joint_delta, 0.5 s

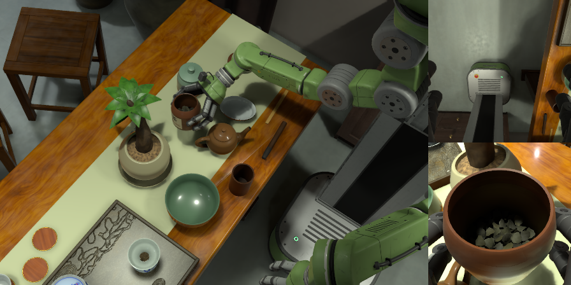R joints 92 -21 59 37 86 -80 28, 276 -627 129, 82 -28 -50, -41 -90 -15, 74, tips 18 -46 146, 18 44 146, -18 48 146, -18 -48 146. L joints -28 66 28 14 127 139 -115, 629 -95 425, 0 0 -100, 0 -100 0, 126, tips 18 74 147, 18 -74 147, -18 -74 147, -18 74 147. Torso joints 848. Camera 934 -195 1432, -43 -21 -88, -57 82 8

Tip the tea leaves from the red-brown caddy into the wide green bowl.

R399338639551497484767485t500540490i500443478m500442480r500558480 L499499501501500500500500
